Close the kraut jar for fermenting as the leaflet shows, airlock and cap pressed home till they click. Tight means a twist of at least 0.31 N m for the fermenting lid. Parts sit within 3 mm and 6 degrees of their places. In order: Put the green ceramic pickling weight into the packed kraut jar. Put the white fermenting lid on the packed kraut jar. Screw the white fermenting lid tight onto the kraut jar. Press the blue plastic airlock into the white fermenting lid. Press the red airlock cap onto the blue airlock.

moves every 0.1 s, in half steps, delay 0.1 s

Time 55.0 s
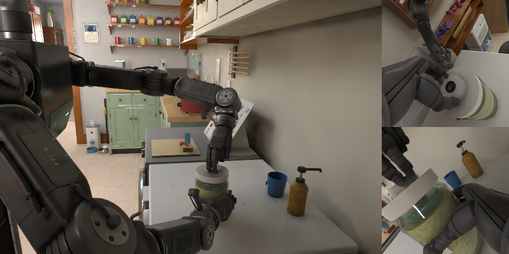C515 R521599419478517596597499522081t513483600i518592603m504589606r490588603l476585587e470559318 L520575421500600499533501594038t514487604i519434605m503437605r492464547l482465543e467521479

Rt500504501i499497501m500497500r500498501 L490498503502504499500t495480495i500511498m501509497
Rt500501500i499500500m499500500r499500500 L490498503502498499500t501500500i499500500m499500500
Rt500499500i500501500m500501500r500501500l500501499 L492498502502496501500t501501500i500499500m500499500
Rt500499499i500502499m500502499r500502499l500502499 Lt500501500i500498500m500498500
Rt499499499i500503498m500503498r500503499l500503498 Lt500501500i500498500m501498500
Rt499498499i500503498m500504498r500504498l500503498 Li500497500m501497500
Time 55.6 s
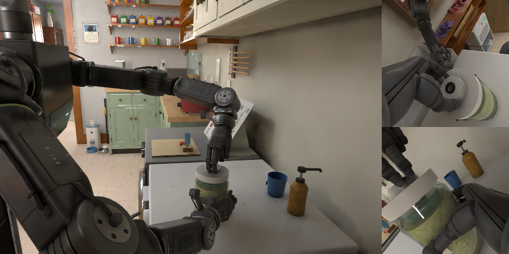C515 R521599419477517596597500523081t514480598i518593602m504590605r490589602l476587586e471558318 L520575421500600500531501595044t514491604i519433605m503435606r492464547l482465543e466521479

Rt498494495i500511492m500512493r500513493l500508494 L495498503t500507499i500492500m501492499r500501503l500501502
Rt497488488i500518485m500513491r500514491l498515487 Lt499509499i501491500m502488499
Rt500491492m500513490r500515489l498513489 Lt499506500i501494500m502493500r500502506l501502505
Rt501496496i500508492m500510492 Lt499501500i501500500r500500503l500500503
Rt501499499i500502499r500507494l499505494 Lr500500503l500500503
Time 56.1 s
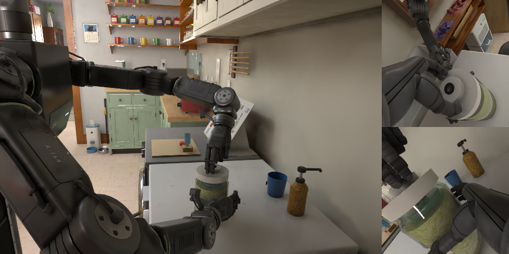C515 R521599419477517596597500524081t511470590i518609591m504604596r490604593l475600575e471558318 L519575421500600500531500595062t513498604i519424605m505424605r492465550l482466546e466521480

Lt500498500m500501500r500500502
Ri500499501
R497498503 Lr500501502l501501502
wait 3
L496472501e504480499
L496450501498496501500
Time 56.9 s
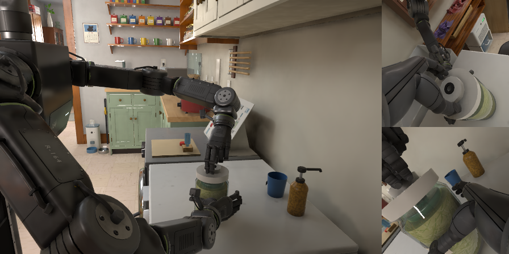C515 R521599419477517596597500524081t512469589i518610590m504610591r489611587l474604571e471558319 L519575421500600500531500595058t513496604i520425605m505425605r492466555l482467550e467521479

Rt501500500 L499438502496488507500
R498498499 L498448507492476517500t500496500i500503500m500503500
R498492484 L495464520490468523500t500494501i500502500m500502500
R501484466 L492476538488464526500t501482499i499508500m500508499r500500499l500500498
R502478454 L486486554486462526500t500497500i500501500m500501500r500500501l500499500
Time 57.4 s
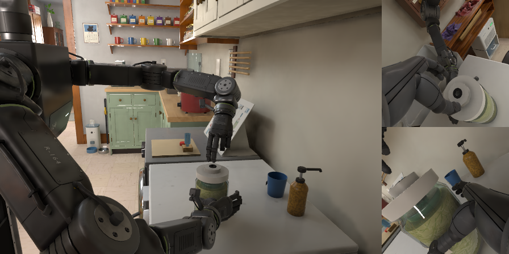C515 R521599419477517596597500524081t513469589i518610590m504610591r489611587l474604571e471558318 L519566422493600497521505598054t513493604i520427605m505427605r492466555l482467550e466516482

R504476447 L481492567486460526500t500503500i500501500m500501500l500500501e471510560
R504474447 L477498577487460528500l500500501e463510564
R504474447 L476500581487460528500e458510565
R504476445 L475502585487462528500e458512561
R504476447 L475502585487462528500
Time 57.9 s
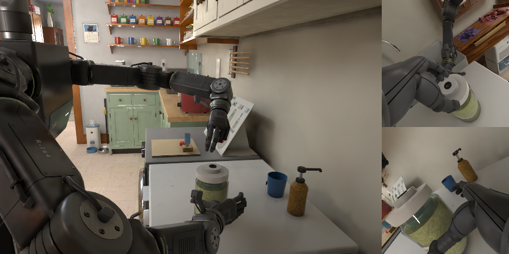C515 R522594408477518596597500524081t513469589i518610589m504610591r489611587l474604571e470550309 L515564436476595482489515598050t513492605i520430605m505430605r492466556l482467550e458519497

R502482462 L476504587487462528500
L475504585487462528500
L474504588487462528500
R498498499 L474504588489462528500
L474504588488460526500e447506548
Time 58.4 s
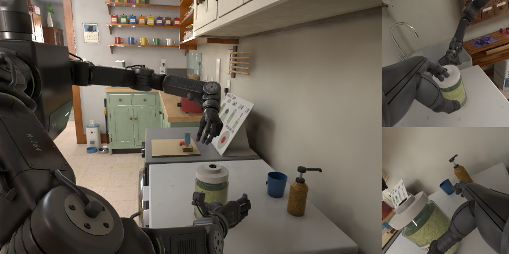C515 R523591402477517596597500524081t513469589i518610589m504610591r489611587l474604571e470547305 L511565453464587466460519590050t513492605i520430605m505430605r492466556l482467550e447522509

L474504586488460526500e447504543
L472504586488460526500e449504541
L472506586488460524500e446506537
L472506588487460522500e445504536
L472508588487460522500
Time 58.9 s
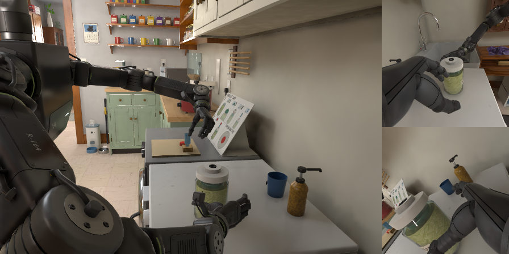C515 R523591402477517596597500524081t513469589i518610589m504610591r489611587l474604571e470547305 L506566470462577449434516573050t513492605i520430605m505430605r492466556l482467550e435522518

L472508588489460522500
L472510588489458520500
L470508589490458517500e436518525
L468510589490456515500e434520524
L468512589490456515500e435520520
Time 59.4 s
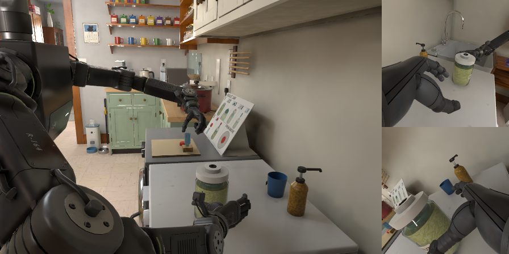C515 R523591402477517596597500524081t513469589i518610589m504610591r489611587l474604571e470547305 L501567487469567433414510550050t513492605i520430605m505430605r492466556l482467550e422524524

L468512589491456513500e436518517
L468514589491456513500e440516514
L468514589492456510500e439512512
L466514590494454510500e441510512
L466514590494454508500e442506509
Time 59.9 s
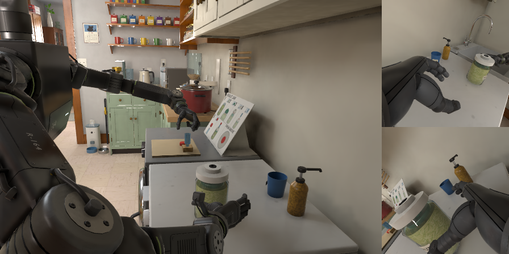C515 R523591402477517596597500524081t513469589i518610589m504610591r489611587l474604571e470547306 L496570504484561422403505523050t513492605i520430605m505430605r492466556l482467550e412527527

L466516590495454505500e444504507
L466518590495454505500e443502503
L466518590497452503500e447502504
L466518590499452502500e449502501
L466520590501452502500e452500500
